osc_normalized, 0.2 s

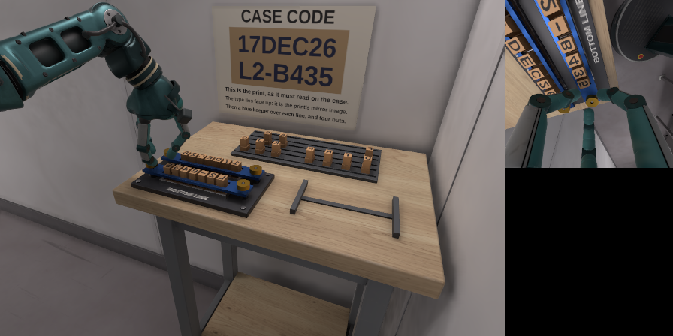R 411 304 72, -9 12 -99, -99 9 10, 31, tips 0 -24 153, 20 12 153, -21 12 152. Base. Camera 371 -286 354, 34 80 -50, 92 -40 -1

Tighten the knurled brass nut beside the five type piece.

[-0.037, 0.054, -0.002, -0.092, -0.045, 0.584, 0.58, 0.000, 0.000, 0.000, 0.000, 0.000, 0.000, 0.000, 0.000, 0.000, 0.000, 0.000, 0.000]
